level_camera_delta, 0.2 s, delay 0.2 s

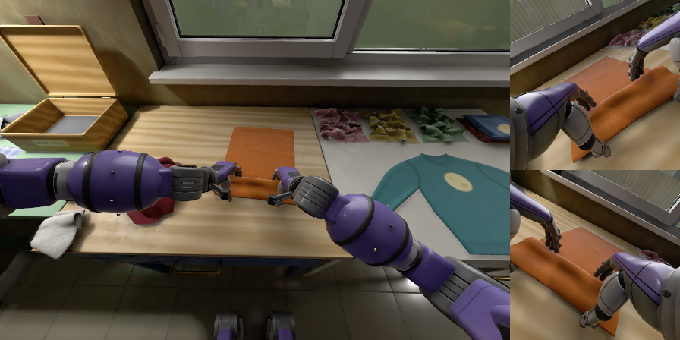R 74 484 288, -17 98 9, 0 -10 100, 80, tips 15 -1 124, 21 94 125, 4 94 125, -12 95 121. L -70 486 305, 19 98 4, -25 9 -96, 79, tips 15 1 124, 21 -94 126, 4 -94 125, -13 -94 122. Base. Head 0 53. Camera 1294, 0 79 61, 100 0 0

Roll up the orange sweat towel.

R500509498501501500499t500500500i500499500m500500500r500500500 L500509499502499499501t500499500i500500500m500500500r500500500 B500500500
